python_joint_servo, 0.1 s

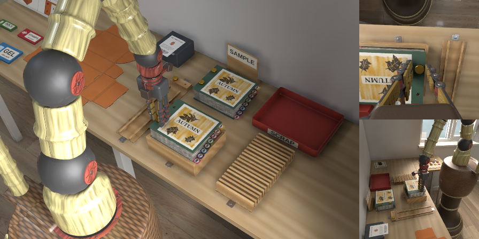R joints -18 15 37 105 0 22 -165, 470 142 923, 0 0 -100, -6 100 0, 30. Torso joints 319. Base. Camera -253 -620 2075, 49 45 -75, 61 -79 -8
arm.servo_j([-0.312, 0.270, 0.647, 1.836, -0.005, 0.386, -2.888])
arm.gripper.move(0.030)
torso.move(0.319)
base.move(0.000, 0.000, 0.000)

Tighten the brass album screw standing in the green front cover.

arm.servo_j([-0.314, 0.268, 0.647, 1.837, -0.005, 0.386, -2.884])
arm.gripper.move(0.012)
